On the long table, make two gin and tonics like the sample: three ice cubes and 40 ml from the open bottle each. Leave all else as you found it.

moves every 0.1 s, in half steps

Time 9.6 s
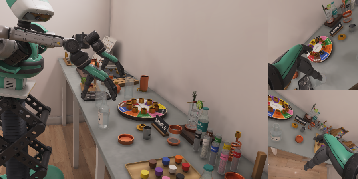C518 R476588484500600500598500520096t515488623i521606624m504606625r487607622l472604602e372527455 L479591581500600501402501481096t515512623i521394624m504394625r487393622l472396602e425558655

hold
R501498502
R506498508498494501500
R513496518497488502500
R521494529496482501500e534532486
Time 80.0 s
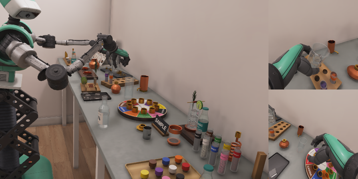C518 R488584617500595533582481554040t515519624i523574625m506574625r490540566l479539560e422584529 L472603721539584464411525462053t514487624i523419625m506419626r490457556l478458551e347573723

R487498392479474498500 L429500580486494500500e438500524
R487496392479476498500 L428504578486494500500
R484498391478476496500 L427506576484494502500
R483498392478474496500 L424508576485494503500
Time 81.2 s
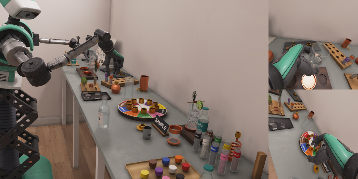C518 R481584567500600500554500584040t515519624i523574625m506574625r490540566l479539560e408573503 L419609769546567441418505443053t514487624i523419625m506419626r490457556l478458551e315572730

L423514557484494502500
L435514546487496502500
L452512529491496501500
L476514507494496502500
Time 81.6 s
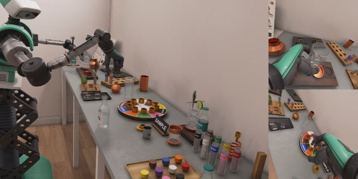C518 R481584567500600500554500584040t515519624i523574625m506574625r490540566l479539560e409573503 L407612778548562437421499439053t514487624i523419625m506419626r490457556l478458551e313573729

L494512495
L500506493
hold
hold
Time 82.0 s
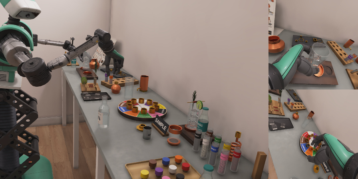C518 R482584567500600500554500584040t515519624i523574625m506574625r490540566l479539560e409573503 L407614777548561437421498439053t514487624i523419625m506419626r490457556l478458551e311573729

L507500485
L514500471497502500500
L517502461
L518504463
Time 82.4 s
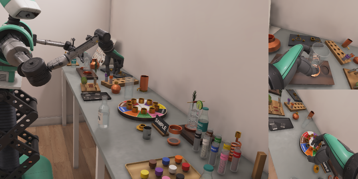C518 R481584567500600500554500584040t515519624i523574625m506574625r490540566l479539560e409573504 L409615771547561436420498440053t514487624i523419625m506419626r490457556l478458551e309572729

L512508469
L509512479499500498500
L506518488
L501522494
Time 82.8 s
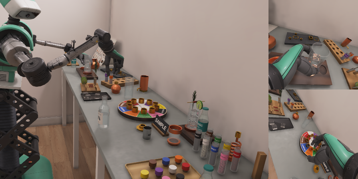C518 R481584567500600500554500584040t515519624i523574625m506574625r490540566l479539560e409573504 L412618766547560435420498440053t514487624i523419625m506419626r490457556l478458551e308573729

L499520498
L500514500
L500506500
hold
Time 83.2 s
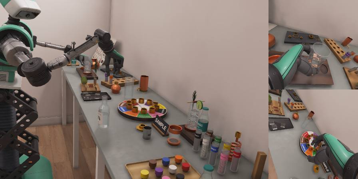C518 R481584567500600500554500584040t515519624i523574625m506574625r490540566l479539560e409573504 L412621766548560436420498440053t515487624i523419625m506419626r490457556l478458551e309575729

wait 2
Lt502484498i499508499m500508499
Lt499500500i499500500m500501500
Lt500501500i500499500m500499500
Lt500501500i500498500m500498500
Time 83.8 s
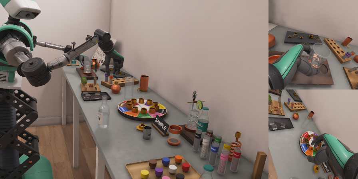C518 R481584567500600500554500584040t515519624i523574625m506574625r490540566l479539560e409573503 L412621766548560436420498440057t514489625i523418625m506417626r490457556l478458551e309575728

Lt500501500i500498500m500498500
Lt500502500i500497500m500497500
Lt500509500i500492500m500492500r500500503l500501503
Lt500509500i500491500m500491500r500501504
Li500495500m500495500r500503504l501502506
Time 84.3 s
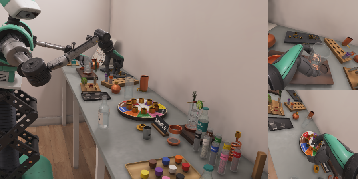C518 R481584567500600500554500584040t515519624i523574625m506574625r490540566l479539560e409573504 L412622766547560435420498440072t514497625i523410625m506409626r490458559l478459553e309575729

Lt501502500r500502505
L491486511r500501505l500500503
L479470529i500499500m500499500r500499503l500500502
L466456546r500500502l500500502
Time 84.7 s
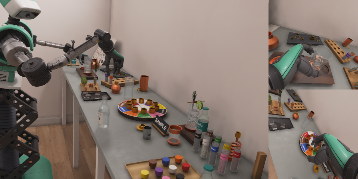C518 R481584567500600500554500584040t515519624i523574625m506574625r490540566l479539560e409573504 L409617771547560435420498440076t515499625i523408625m506408626r490460564l478460558e309574729

L459446553r500500502
L466444546501500502500e502474503
L481444525e502476506
L503440498
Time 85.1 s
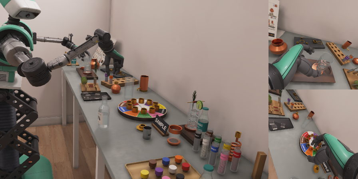C518 R481584567500600500554500584040t515519624i523574625m506574625r490540566l479539560e409573504 L403605778547560436421498439076t515499625i523407625m506407626r490460566l478460559e310569730

L525438473503500500500
L541440451
L554448435
L562456425501500502500
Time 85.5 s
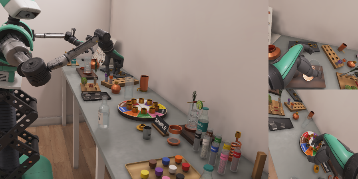C518 R481584567500600500554500584040t515519624i523574625m506574625r490540566l479539560e409573504 L413593767547562437421498439076t515499625i523407625m506407626r490460566l478460559e306565730

L567464421
L568472420503502500500
L570478419
L570484419503500500500
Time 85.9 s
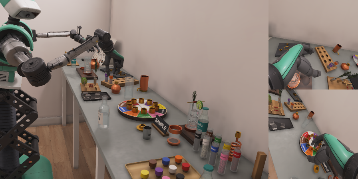C518 R481584567500600500554500584040t515519624i523574625m506574625r490540566l479539560e409573504 L428588750546563438420499440076t515499625i523407625m506407626r490460566l478460559e309565730

L570492419
L572500418501500502500e542512500
L572508418501500502500e550514499
L571512420503500500500e554516496
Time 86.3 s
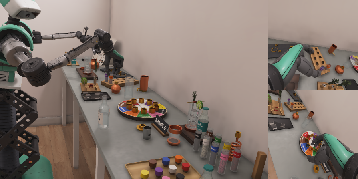C518 R481584567500600500554500584040t515519624i523574625m506574625r490540566l479539560e409573504 L442588734545565439420498440076t515499625i523407625m506407626r490460566l478460559e318569730

L568516420503500500500e557516494
L567518418503500500500
L567522418
L566524417501500502500
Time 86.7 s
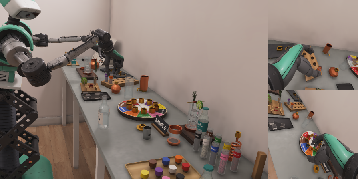C518 R481584567500600500554500584040t515519624i523574625m506574625r490540566l479539560e409573504 L459593714545566440420499440076t515499625i523407625m506407626r490460566l478460559e332573728

L563522416504500502500
L559520414
L557518411e564510472
L556516409503500500500
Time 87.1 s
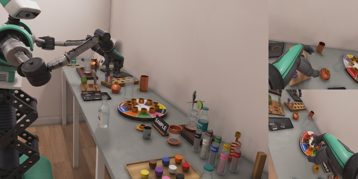C518 R481584567500600500554500584040t515519624i523574625m506574625r490540566l479539560e409573504 L471597698544567441420499440076t515499625i523407625m506407626r490460566l478460559e346576723

L552514407
L549514407503498500500
L549514407503498500500
L549520407502500503500e564506448
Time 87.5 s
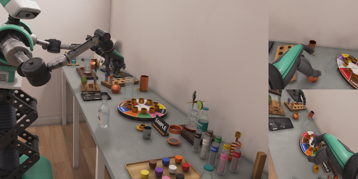C518 R481584567500600500554500584040t515519624i523574625m506574625r490540566l479539560e409573503 L484601675543569442420500440076t515499625i523407625m506407626r490460566l478460559e360579714

L547526408e561504445
L544530417503500500500
L538534432
L529534450
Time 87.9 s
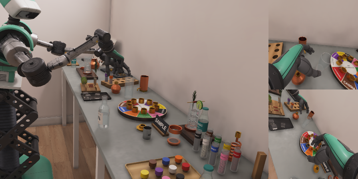C518 R482584567500600500554500584040t515519624i523574625m506574625r490540566l479539560e409573504 L493607660542570443420500440076t515499625i523407625m506407626r490460566l478460559e372581701

L520528469
L510518486
L502506496
L500500500
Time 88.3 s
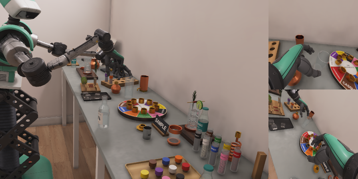C518 R481584567500600500554500584040t515519624i523574625m506574625r490540566l479539560e409573504 L495611655542570443420500440076t515499625i523407625m506407626r490460566l478460559e375582697

hold
L500500500501500502500
L507514495
L515534487502500499500
L523546474
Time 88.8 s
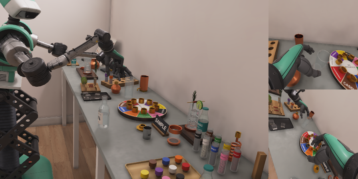C518 R481584567500600500554500584040t515519624i523574625m506574625r490540566l479539560e409573503 L497614655542571443420500440076t515499625i523407625m506407626r490460566l478460559e376583694

L527548466
L526542467
L519532475i500501500m500501500
L511518485t500496500i500505500m500504500
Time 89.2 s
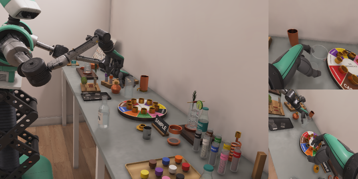C518 R482584567500600500554500584040t515519624i523574625m506574625r490540566l479539560e409573504 L503624648542571444420500440076t515499625i523408625m506407626r490460566l478460559e381585684

L503508493
L499502498i500505500m500505500
Lt500497500i500505500m500505500
Lt500497500i500505500m500505500
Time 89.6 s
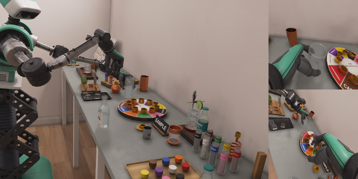C518 R481584567500600500554500584040t515519624i523574625m506574625r490540566l479539560e409573504 L503625647542571444420500440067t515495625i523413625m506412626r490460566l478460559e381585682

Lt500497500i500505500m500505500
Lt500497500i501500500m500505500
Lt500496500i500499500m500500499
Li500498500
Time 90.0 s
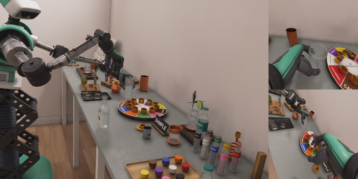C518 R482584567500600500554500584040t515519624i523574625m506574625r490540566l479539560e409573504 L503625647542571444420500440059t515491625i524416625m506417626r490460566l478460559e381585682

Lt500496500
Lt500496500
Lt500496500
Lt500494499i500504500m500504500
Lt501483498i499509500m500509499r500500497l501500498
Lt502472494i499515498m500515497
Lt502471494r500500497l501500497
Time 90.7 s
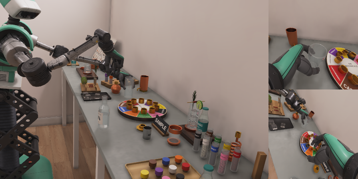C518 R481584567500600500554500584040t515519624i523574625m506574625r490540566l479539560e409573504 L503625647542571444420500440053t515486624i524418625m506417625r490460564l479460558e381585682

Lt502469493i499515498m500516497r500500497
Lr500500497l500500498
Lr500500497l500500498
L500498500r500500497l500499498
R493508515500496500500 L500482500e503488508
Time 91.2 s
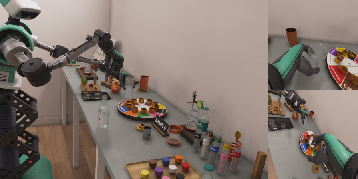C518 R482584567500600500554500584040t515519624i523574625m506574625r490540566l479539560e409573504 L503625647542571444420500440053t516486625i524418625m507418625r490460560l479460554e381585682

R484520536500492500500 L498460501503498500500r500499498l500499498
R476530559500486500500 L490438503510494497500
R468538576500482500500 L475426506519488492500
R464544584500480500500 L459422514525484490500m499516496r500499498l500499498
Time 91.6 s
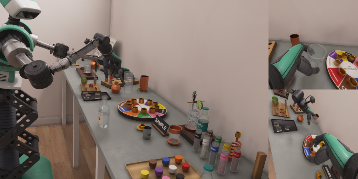C518 R477591579500600500545500589040t515519624i523574625m506574625r490540566l479539560e410577507 L501615648547574452423507436053t515486624i524418625m507417625r490459558l478459552e380582688

R464546587500478500500 L447424523526482489500e479486549
R464546587500478500500 L440432530528482488500e477484551
R464544584502480499500 L435444536529482489500r499498499
R464544584502480499500 L435462546529482489500
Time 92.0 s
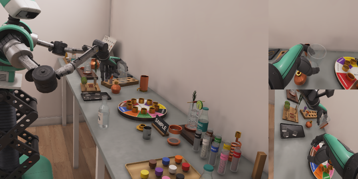C518 R469601598500600500530500595040t515519624i523574625m506574625r490540566l479539560e414584515 L489600655558577475434527430052t515486625i524418625m506418625r490458556l478458551e375580698

R464544587500478500500 L433474555529482489500
R464544587500478500500 L431488558529482489500e462498547
R465544586500478500500 L431494558529482489500e461496542
R464544584500478500500 L436494552527484490500e464500535
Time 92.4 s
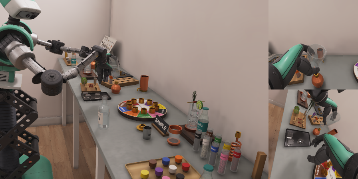C518 R462610614500600500516500599040t515519624i523574625m506574625r490540566l479539560e418591526 L476597666566575497445545429052t515486625i524418625m506418625r490457556l478458551e366580708

R466544583502480499500 L444494545524486493500e469500529
R472542571502482499500 L457494536518488495500e476500522
R478538555502484499500 L468492525512492496500e483498514
R485534535500490500500 L482494513509496499500
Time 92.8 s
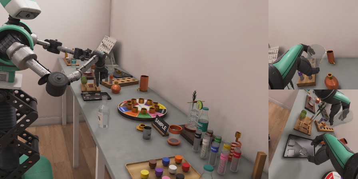C518 R454620633500600500500500600040t515519624i523574625m506574625r490540566l479539560e419595537 L465595676570570516456559433052t515486625i524419625m506418625r490457556l478458551e361580713

R492532516500496500500
R496518505502498499500
R499508498
hold
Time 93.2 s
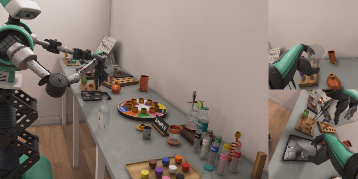C518 R453625635500600500497500600040t515519624i523574625m506574625r490540566l479539560e418597539 L464595677570570517456560434052t515486625i524419625m506418625r490457556l478458551e360580713

hold
R501516494
R505534489498500501500
R503544490
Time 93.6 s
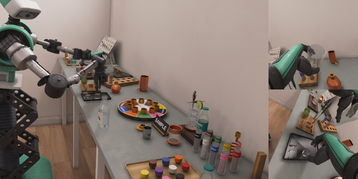C518 R453627634500600500497500600040t515519624i523574625m506574625r490540566l479539560e417598538 L464595677569570517456560433052t515486625i524419625m506418625r490457556l478458551e360580713

R501546494
R500540497
R500526500t500503500i500497500m500498500
R498514501t500505500i500495500m500496500
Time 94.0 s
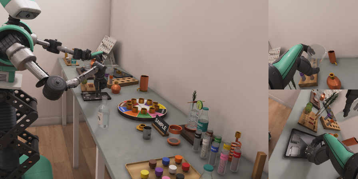C518 R454637633500600499497501600039t515519624i523573625m506574625r490540566l479539560e416601538 L464595677569570517456560434052t515486625i524419625m506418625r490457556l478458551e360580713

Rm500496500
Rt500504500i500495500m500496500
R499500498t500504500i500495500m500496500
Rt500504500i500495500m500496500
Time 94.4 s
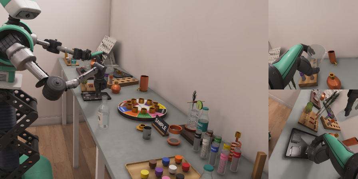C518 R454638633500600500497500600028t515524624i523567625m506569625r490540566l479539560e415601538 L464595677569570517456560434052t515486625i524419625m506418625r490457556l478458551e360580713

Rt500499500i501500500m500496500
R500498500t500503499i500498499m500499499
Rt500510498i499496499m500498499r500501498l500501498
R500494500t501516496i499493498m500496498r500500497l501500497
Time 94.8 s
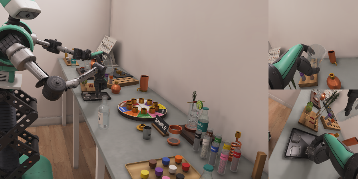C518 R454638633500600500497500600027t515525624i524566625m506567625r490540565l479539559e415601538 L464595677569570517456560434052t515486625i524419625m506418625r490457556l478458551e360580713

R498472501503500500500i499493498m500495498r500500497l501500497
R500444500506502501500i499492498m500494498r500500497l501501497
R507418503516508501500r500500497l501500497e510480486 L497496500
R512402506524516503500r500500497l500500498
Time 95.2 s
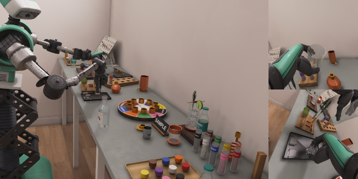C518 R454630633499600503499497600025t515526624i524566625m506567625r490540562l479540556e417598536 L464595677569570517456560434052t515486625i524419625m506418625r490457556l478458551e360579713

R517392510531520502500r500500497l500500498
R517392510531520502500
R514392512533520501500r500501498l500501498
R509394513534520503500
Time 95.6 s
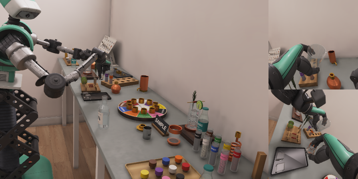C518 R458606636500597525514475596025t515526624i524566625m506567625r490540559l479540553e417596533 L464595677569570517456560434052t515486625i524419625m506418625r490457556l478458551e360579713

R505398521532520504500
R504400534531520502500t502513497r500501499l500501499
R505408548533520501500
R507420559531518502500
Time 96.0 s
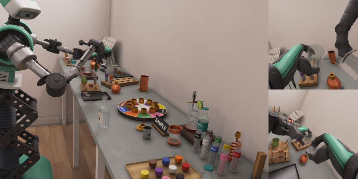C518 R460581645504586551530451582025t515526624i524566625m506567625r490541557l478541552e419596537 L464595677569570517456560434052t515486625i524419625m506418625r490457556l478458551e360579713

R505440560526516502500t502514497r499501499l500501499
R506462554523514501500
R506488540514508500500
R504508527507504500500
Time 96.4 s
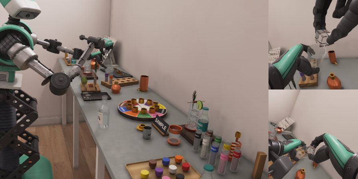C518 R462573657508577563538439570025t516526624i524566625m506567625r490542556l478542551e420598546 L464595677569570517456560433052t515486625i524419625m506418625r490457556l478458551e360579713

R500510514
hold
hold
hold
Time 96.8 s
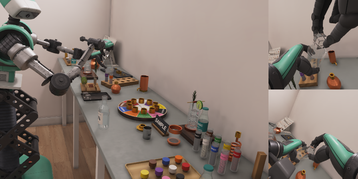C518 R462574659509577564538438569025t516526624i524566625m506567625r490542556l478542551e419599547 L464595677569570517456560434052t515486625i524419625m506418625r490457556l478458551e360579713

R497512510500502497500
R495524521500504497500
R497526524499504498500
R500520517t501510498i499494499m500496499r500501500
